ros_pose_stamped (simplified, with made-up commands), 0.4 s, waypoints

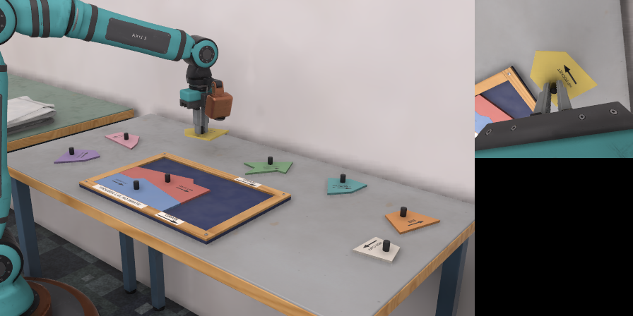R 593 -298 77, 0 0 -100, 92 -40 0, 13. Camera -720 -1169 586, 81 46 -36, 50 -87 0
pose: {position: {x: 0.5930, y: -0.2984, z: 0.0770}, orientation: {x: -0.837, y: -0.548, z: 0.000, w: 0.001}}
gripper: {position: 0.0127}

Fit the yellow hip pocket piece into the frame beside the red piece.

pose: {position: {x: 0.5758, y: -0.2965, z: 0.0774}, orientation: {x: -0.728, y: -0.686, z: -0.002, w: 0.001}}
gripper: {position: 0.0000}
